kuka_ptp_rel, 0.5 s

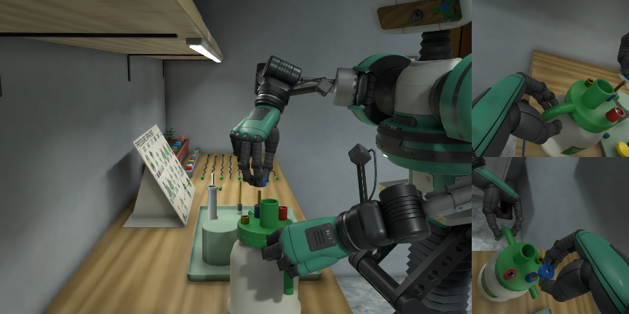R joints 99 25 -87 109 72 -65 43, 438 88 273, -1 0 -100, 70 71 0, 18, tips 15 29 124, 24 62 126, 7 63 125, -10 43 56, -22 41 51. L joints 18 96 -41 125 137 -10 6, 418 211 180, 1 -81 -59, -100 -7 7, 20, tips 15 -29 124, 24 -64 126, 6 -65 125, -10 -41 66, -22 -39 60. Torso joints 282. Base. Camera 622 859 474, -17 -96 -20, -98 17 1

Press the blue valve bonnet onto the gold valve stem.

R: PTP_REL {A1 -1.72, A2 0.06, A3 -1.25, A4 0.23, A5 -2.38, A6 1.25, A7 0.64}
R: GRIP(3.4)
L: PTP_REL {A1 0.03, A2 0.00, A3 -0.04, A4 0.00, A5 0.05, A6 0.00, A7 -0.05}
L: GRIP(20.2)
